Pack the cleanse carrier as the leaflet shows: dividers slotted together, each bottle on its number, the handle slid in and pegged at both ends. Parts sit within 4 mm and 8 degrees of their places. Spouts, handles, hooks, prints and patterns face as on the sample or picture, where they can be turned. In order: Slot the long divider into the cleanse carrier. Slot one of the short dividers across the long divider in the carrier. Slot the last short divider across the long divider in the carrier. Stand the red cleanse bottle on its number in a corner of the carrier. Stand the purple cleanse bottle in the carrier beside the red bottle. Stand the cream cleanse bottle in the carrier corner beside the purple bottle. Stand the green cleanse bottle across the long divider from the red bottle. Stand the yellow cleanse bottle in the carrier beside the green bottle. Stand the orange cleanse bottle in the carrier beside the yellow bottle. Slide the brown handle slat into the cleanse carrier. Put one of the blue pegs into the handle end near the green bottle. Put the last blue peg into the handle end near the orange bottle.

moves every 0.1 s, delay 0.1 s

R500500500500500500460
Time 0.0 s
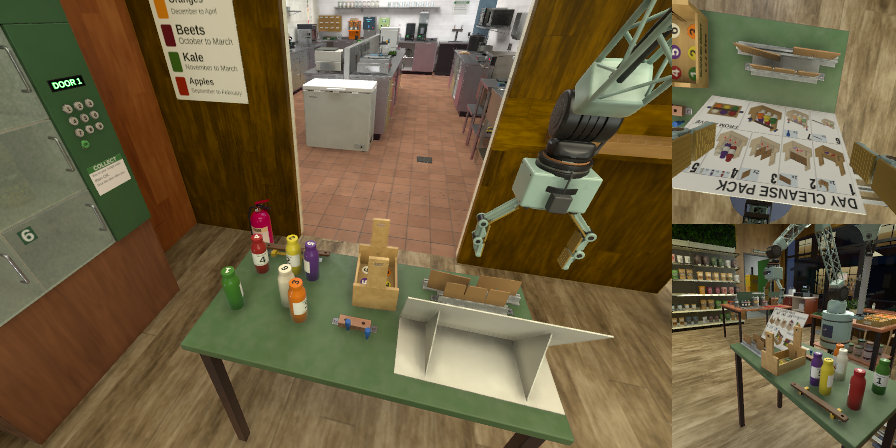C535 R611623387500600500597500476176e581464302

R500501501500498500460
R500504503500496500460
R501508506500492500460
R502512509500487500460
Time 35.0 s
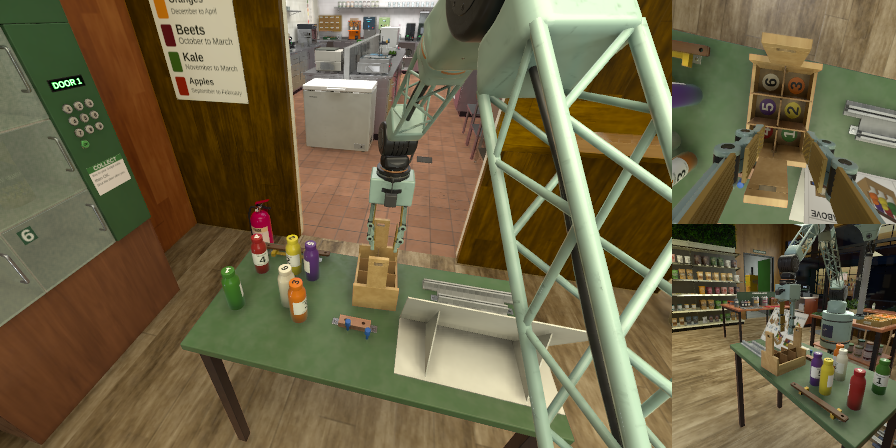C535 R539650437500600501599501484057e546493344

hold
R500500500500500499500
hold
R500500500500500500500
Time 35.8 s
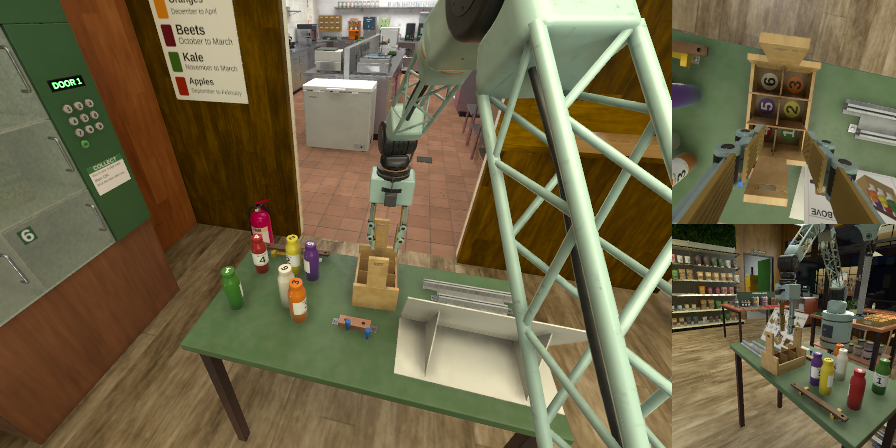C535 R539650437500600500599500483058e546493345

B500519500
B500527500
B500535500
B500542500
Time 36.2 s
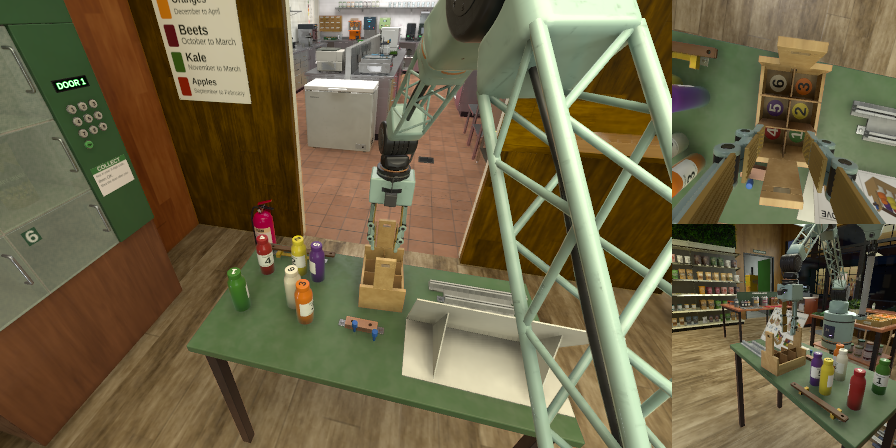C535 R539650437500600500599500483058e546493345

B500548499
B499553499
B499558500
B500563500
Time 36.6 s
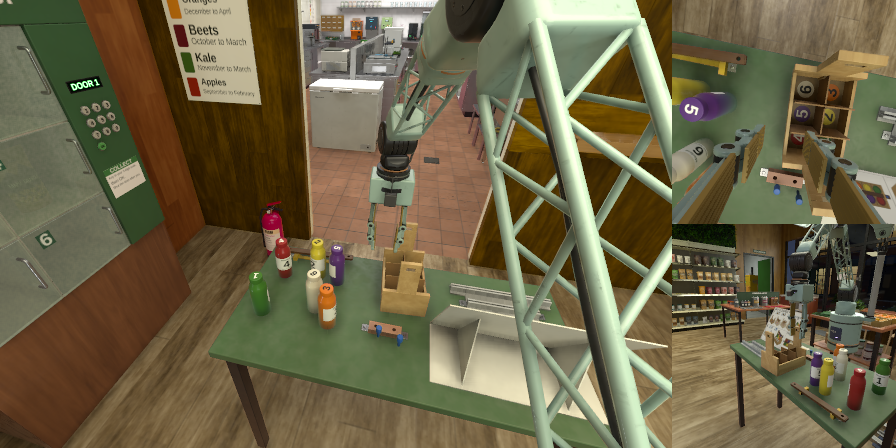C535 R538650437500600500599500483058e546493344

B500565500
B500566499
B500566499
B499566500
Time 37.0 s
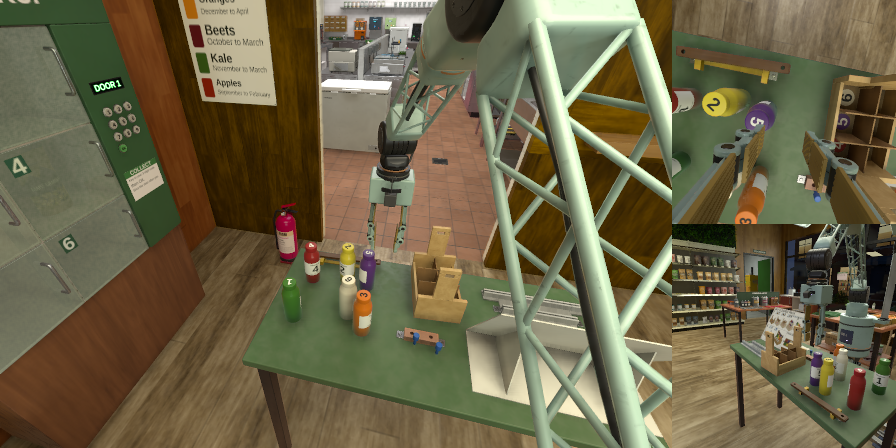C535 R539650437500600500599500483058e546493345

B499565500
B500562500
B500558499
B499553500
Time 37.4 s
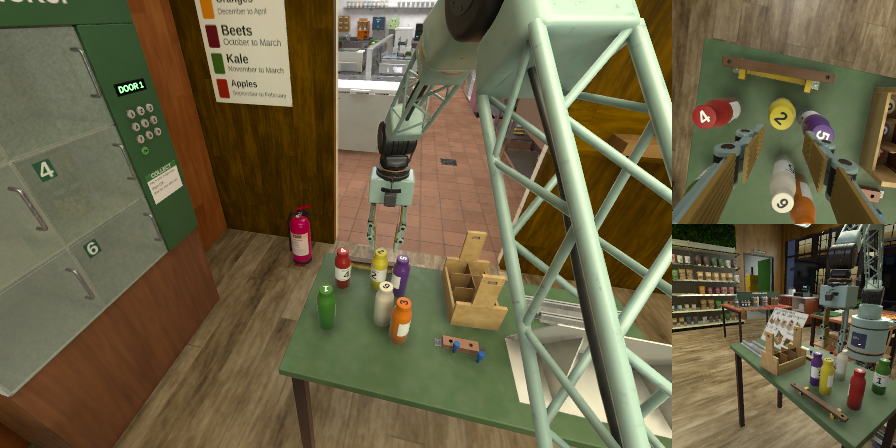C535 R539650437500600500599500483058e542493345

B499548500
B500542500
B500534499
B500526500
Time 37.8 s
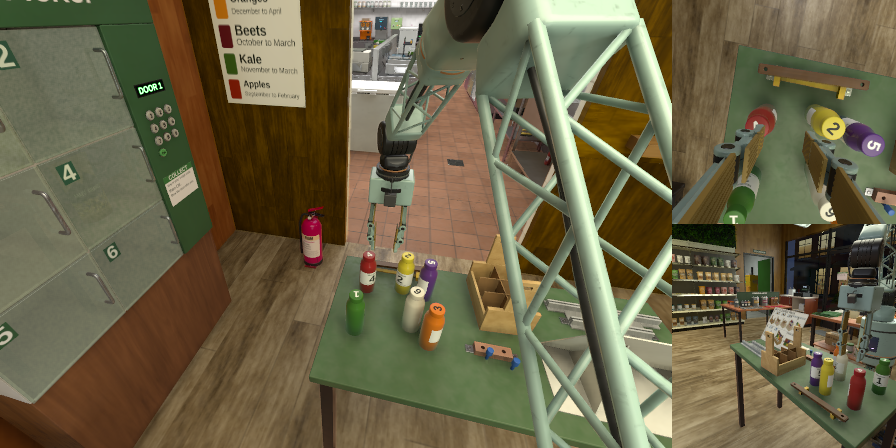C535 R539650437500600500599500483058e546493344

B500518500
B500510500
hold
hold
